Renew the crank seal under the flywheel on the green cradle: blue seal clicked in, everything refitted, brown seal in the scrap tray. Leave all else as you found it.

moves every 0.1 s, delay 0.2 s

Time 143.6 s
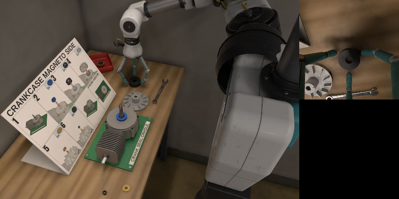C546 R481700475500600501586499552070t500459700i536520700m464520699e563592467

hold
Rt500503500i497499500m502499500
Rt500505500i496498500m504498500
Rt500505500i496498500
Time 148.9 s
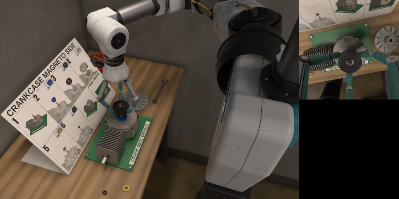C546 R472671404500600501586499552051t500470699i528517700m471518699e535594464

R501521498
R501516498
R501510499
hold
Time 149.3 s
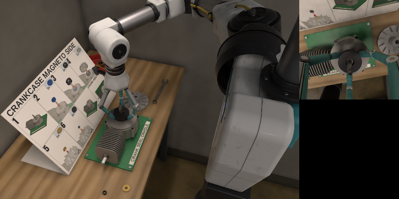C546 R472679403500600501586499552051t500470699i528517700m472518699e536597464

hold
hold
Rt500509498i486492496m514493497
Rt500501500i500500501m500500501
Rt500499500i501501500m499501500
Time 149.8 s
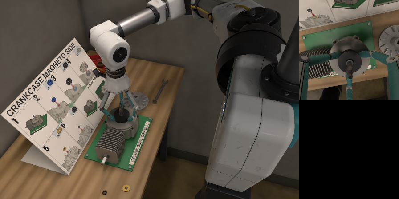C546 R472680404500600501586499552053t500469699i529517699m471518699e536597463

Rt500499500i501501500m499501500
Rt500498500i501501500m499501500
Rt500498500i502501500m498501500
Rt500494500i503502500m496502500
R500499498i503501500m495502500
Rm495501500
Rm498500500
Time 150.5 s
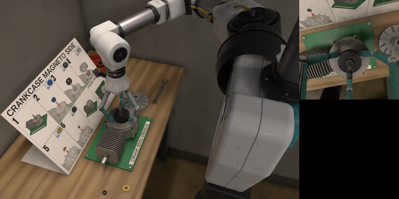C546 R472680404500600501586500552062t500464699i532519700m467520699e536597463

R500492499
R500480499m501500500
R501466499m502499500
R501453498
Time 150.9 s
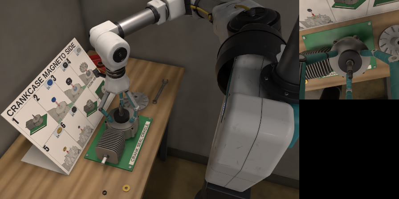C546 R472679404500600501586500552066t500462699i533519700m464520699e536597464

R502448503t500505500i495497500m504497500
R504447510t500511500i490494500m508495500
R508458524t500501500i497498499m503499500
R513474539t500508498i489494497m512493497
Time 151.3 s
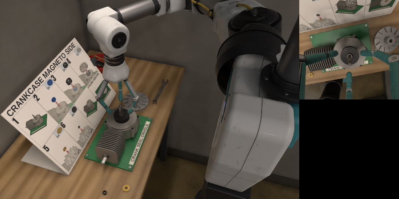C546 R472664404500600501586500552060t500464699i531518700m467519699e537591465

R516489552t500503500i498499500m503499500
R518498557t500504501i498499501m503498501
R518506557t500500501i499499501m501499501
R517514555501500500500t500509498i487492497m514492497
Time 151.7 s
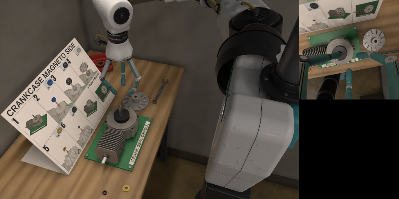C546 R477656421500600500586500552043t500472699i523514699m475514699e552586467

R515526549t500501500i501500500m501500500
R513538540i504502501m497502501
R509547528i508505502
R506551516
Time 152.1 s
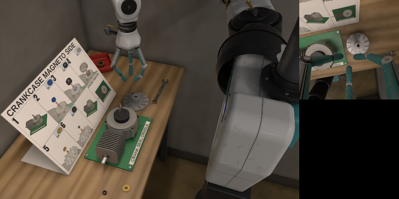C546 R482664439500600501586500552037t500474699i521512699m479512699e566585467

R503548507
R502541502
R501529499e496503500
R501515499
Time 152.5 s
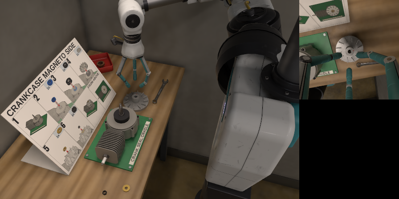C546 R484679443500600501586499552042t500473699i524514700m476514700e566588467

hold
hold
hold
hold
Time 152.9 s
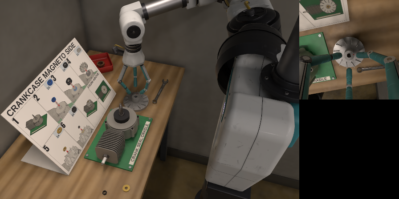C546 R484685443500600501586499552042t500473699i524514700m476514700e566588467

R500508498
R500517498
R501524499
R501524499
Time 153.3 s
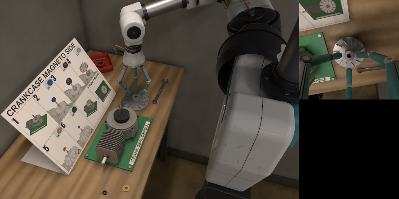C546 R484688443500600501586499552042t500473699i524514700m476514700e565589467

R501520499
R501515498
R500508499
R500503499
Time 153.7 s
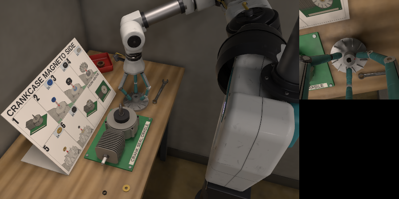C546 R484695443500600501586499552042t500473699i524514700m476514700e563591467

hold
Rt500503500i497499500m503498500
Rt500505500i495497500m504497500
Rt500505500m504497500
Rt500505500i496497500m505497500
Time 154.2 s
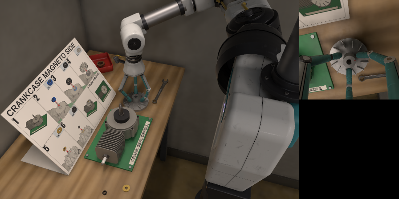C546 R484696444500600501586499552037t500476699i521512700m479512700e563591467

Rt500505500i495497500m505498500
Rt500505500i499500500m505498500
Rt500505498i493496497m507496497
Rt500513495i482489493m518489493
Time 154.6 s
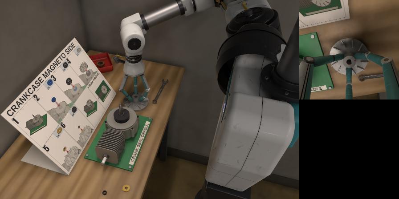C546 R484696443500600501586499552028t500480699i518510700m482510700e563591467

Rt500520492i473484488m526485488
Rt500516495i478488492m521488492
Rm520489492
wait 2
R501490498t500515495i477488491m521489492
R501481498
R500466499t500517495i475486490m524488491
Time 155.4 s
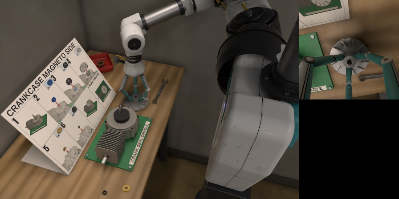C546 R484696444500600501586499552026t500482699i518510699m483509699e563591467

R500454499t500519493i472484488m527487488
R500442498t500521492i470483486m530485487
R500435498
R500431495t500520493i469483486
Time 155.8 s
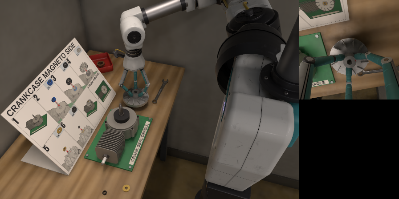C546 R484685444500600501586500552026t500482698i518510699m483509699e566587467

R499431490
R495437478
R491445465
R487460451500499499500e468498503
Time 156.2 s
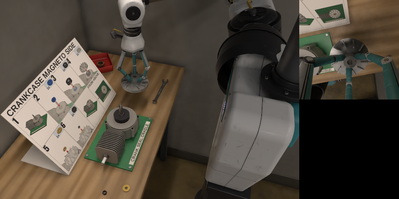C546 R483663442499600501586500552025t500483698i518511699m483509699e567583467

R485474441500498499500t500519494m531486487
R483486436
R483494435
R485499441500499500500
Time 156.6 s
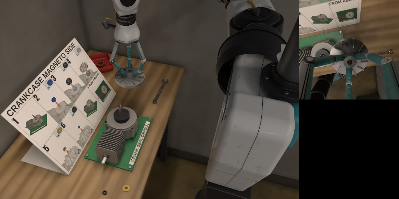C546 R478650423500600501585499553026t500483698i518510699m483510699e553584467

R488504450
R493510466
R496513481
R499510492
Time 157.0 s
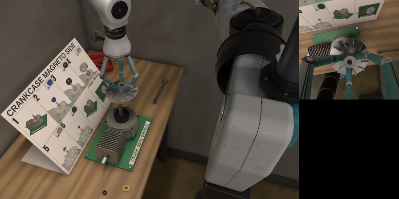C546 R473651406500600502584499554026t500483698i518510699m483510699e536587465

hold
hold
hold
hold
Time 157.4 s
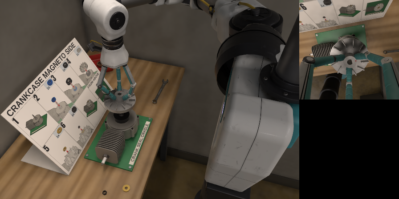C546 R473654404500600501584499554026t500483698i518510699m483510699e535589465

R501499498
R500501498t500519494i469484487m531487487
R500502498
R500503498
R501504498
